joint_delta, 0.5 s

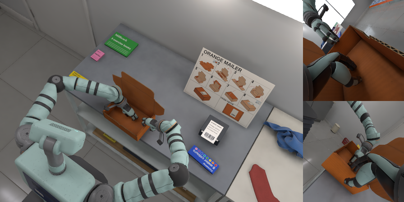R joints 114 69 -115 97 -23 45 81, 522 -134 899, 1 22 -97, 4 97 22, 31, tips 12 18 105, 18 62 106, 3 61 102. L joints 95 44 -85 88 120 -48 -21, 538 -1 834, 5 0 -100, -6 100 -1, 26, tips 12 -21 103, 17 -59 104, 3 -60 105. Torso joints 164. Base. Camera 16 -489 2300, 40 27 -87, 57 -82 1

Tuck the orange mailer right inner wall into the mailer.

R559488469508474505557499t500500500i499497499m500501505 L533532509547517475537501t501500501i501500500m500500500 T499 B500500500
